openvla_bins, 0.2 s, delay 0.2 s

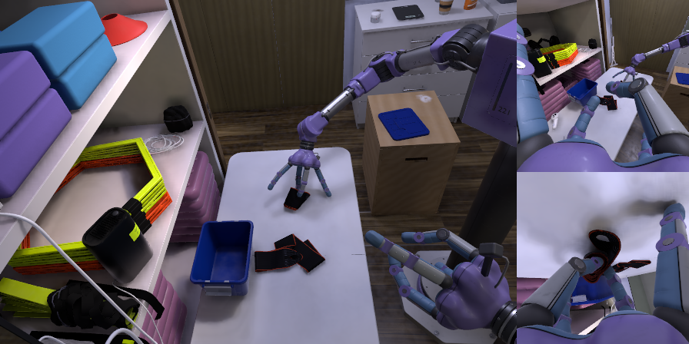R 171 82 1447, -15 98 13, 13 15 -98, 5, tips 0 -12 181, 131 0 170, 0 12 181, -124 0 173. L 280 150 662, -50 -38 78, 50 -86 -10, 24, tips 0 22 179, 146 0 157, 0 -22 179, -146 0 157. Camera 1140, -15 -71 -69

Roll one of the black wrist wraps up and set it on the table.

135 125 130 119 131 132 0 128 128 128 128 128 128 128 128 128 128 128 128 128 128 128 128 128 128 31 128 128 128 128 128 128 128 128 128 128 128 128
